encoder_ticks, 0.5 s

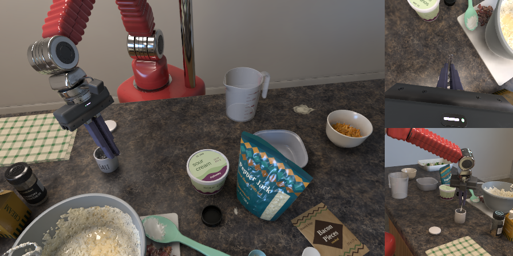R joints -29 15 100 20 59 -74, 472 341 1003, -2 32 -95, 100 7 0, 7. Camera 686 828 1547, -53 -48 -70, -64 77 -5
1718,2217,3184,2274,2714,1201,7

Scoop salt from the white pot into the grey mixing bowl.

1608,2298,3051,2044,2840,1420,0
